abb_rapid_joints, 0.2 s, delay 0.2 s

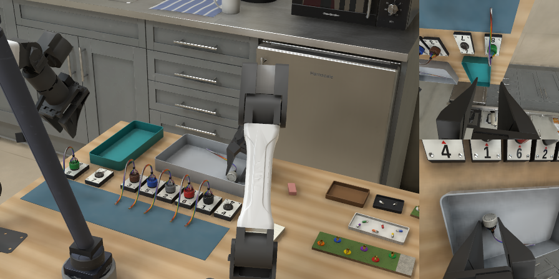R joints 13 44 70 65 72 12, 451 -149 19, -4 31 -95, -1 95 31, 32. L joints 12 -20 124 43 89 -5, 334 242 125, 54 -13 -83, 28 96 3, 42. Camera -740 -488 778, 83 28 -47, 33 -95 1
T_ROB_R: MoveAbsJ [12.7,43.5,70.0,64.7,71.9,12.0], vmax, fine, tool0;
T_ROB_R: g_MoveTo 31.9;
T_ROB_L: MoveAbsJ [11.9,-20.0,123.7,42.8,88.9,-4.6], vmax, fine, tool0;
T_ROB_L: g_MoveTo 42.0;

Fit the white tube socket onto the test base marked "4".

T_ROB_R: MoveAbsJ [9.8,42.6,73.2,62.1,64.3,9.9], vmax, fine, tool0;
